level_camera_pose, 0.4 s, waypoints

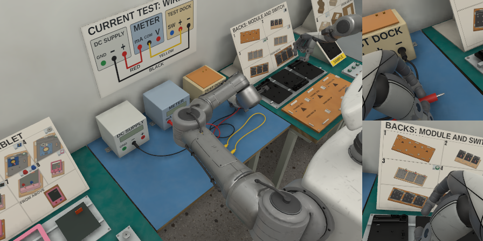R 488 749 1115, -36 93 -13, -33 0 94, 11, tips 17 32 122, 18 70 123, 7 47 80, -11 44 71. L 247 933 999, 31 93 22, 58 0 -81, 0, tips 18 -41 122, 19 -62 123, 7 -47 72, -11 -44 65. Base. Camera 951, -2 71 70, 100 3 0
R622687529464593487467500594011t500500500i500500500m500500500r500500500 L562733500531593522558500419000t500500500i500500500m500500500r500500500 B500500500

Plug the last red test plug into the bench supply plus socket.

Ri500499500 L551721492525593528578498437000t502483492i503517490m500499496r500498496
